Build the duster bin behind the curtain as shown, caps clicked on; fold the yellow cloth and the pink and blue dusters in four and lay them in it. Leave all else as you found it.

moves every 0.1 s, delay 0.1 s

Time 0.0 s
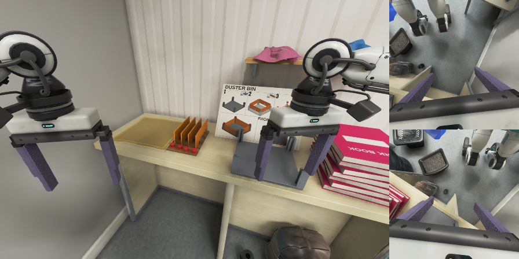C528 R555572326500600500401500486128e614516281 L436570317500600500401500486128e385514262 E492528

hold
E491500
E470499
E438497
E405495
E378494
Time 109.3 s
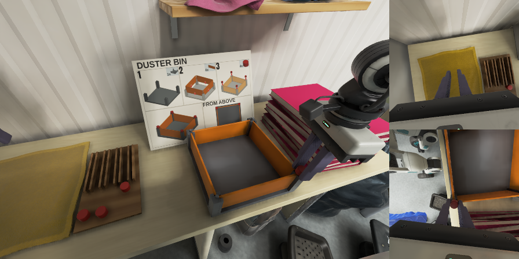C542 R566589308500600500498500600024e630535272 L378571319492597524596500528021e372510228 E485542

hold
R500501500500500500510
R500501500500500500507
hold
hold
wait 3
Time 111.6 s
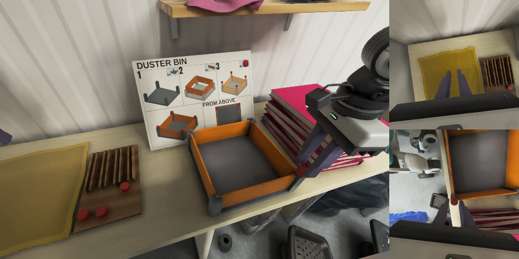C542 R566583308500600501498499600031e630534272 L378571319492597524596500528021e372510228 E485542

hold
R500501500500500501495
hold
R500500500499500500495
hold
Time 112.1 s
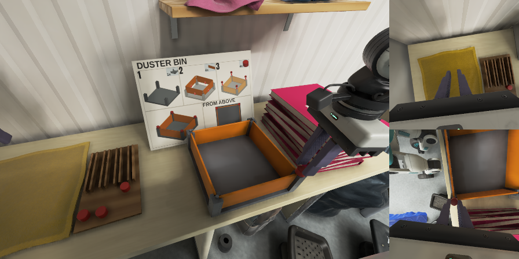C542 R566583308499600501498499600021e630535272 L378571319492597524596500528021e372510228 E485542

R500500500500500500495
hold
R500500500500500500497
hold
hold
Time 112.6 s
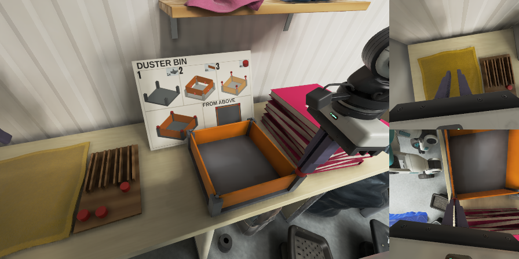C542 R566583308500600500498500600006e630534272 L378571319492597524596500528021e372510228 E485542

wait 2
R500501500
R500502500500500500504
R500502500500500500504
R500502500500500500504
R500502500500500500504
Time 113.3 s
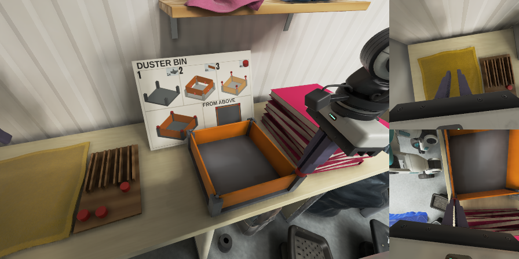C542 R566584308500600500498500600006e630534272 L378571319492597524596500528021e372510228 E485542

R500502500500500500504
R500503500500500500497
R500503500
R500504500
R500500500
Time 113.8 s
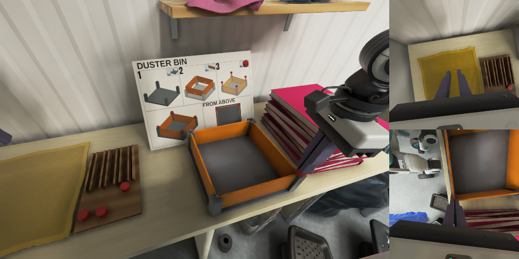C542 R566585308500600500498500600003e630535272 L378571319492597524596500528021e372510228 E485542

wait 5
R500502500
R500503500
R500505500
R500506500
R500508500500500500500
R501509500
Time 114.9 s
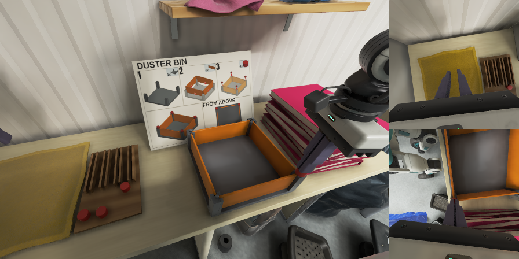C542 R566585309500600500498500600002e630535272 L378571319492597524596500528021e372510229 E485542

R501511500
R500512500
R500514500
R501515500
R501516500
R501517500
